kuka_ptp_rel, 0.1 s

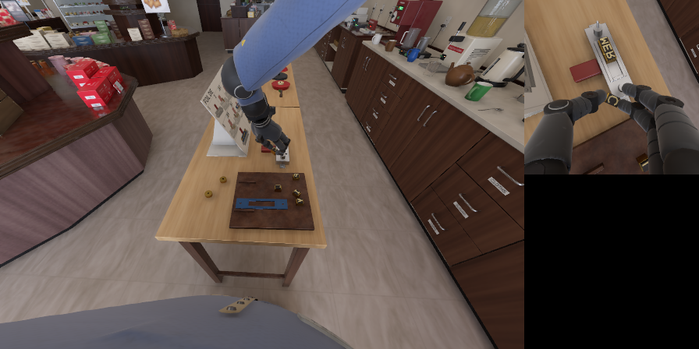R joints 131 -8 -125 111 -59 7 -56, 697 136 909, 42 -17 -89, -22 -97 8, 21, tips 0 -20 176, 15 26 178, -15 21 177. Torso joints 554. Camera 132 22 1369, 65 19 -74, 28 -96 0

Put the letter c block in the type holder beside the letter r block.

PTP_REL {A1 -0.13, A2 2.88, A3 -1.47, A4 0.99, A5 4.74, A6 -3.06, A7 -9.47}
GRIP(6.5)
SET_torso({t1 0.8})
